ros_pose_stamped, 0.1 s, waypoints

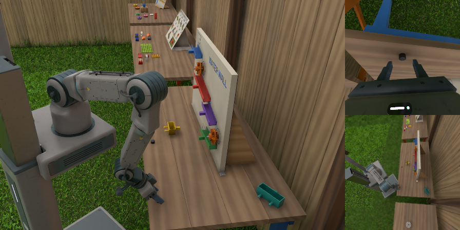R 217 -314 36, 53 -21 -82, 37 93 0, 56. Base. Camera -401 -986 967, 61 60 -52, 71 -71 2
pose: {position: {x: 0.2167, y: -0.3142, z: 0.0359}, orientation: {x: 0.180, y: 0.937, z: -0.057, w: 0.295}}
gripper: {position: 0.0563}
base: {forward: 0.0000, left: 0.0000, turn_left: 0.000}

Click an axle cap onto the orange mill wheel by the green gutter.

pose: {position: {x: 0.2222, y: -0.3170, z: 0.0177}, orientation: {x: 0.180, y: 0.935, z: -0.060, w: 0.299}}
base: {forward: 0.0004, left: 0.0000, turn_left: 0.000}
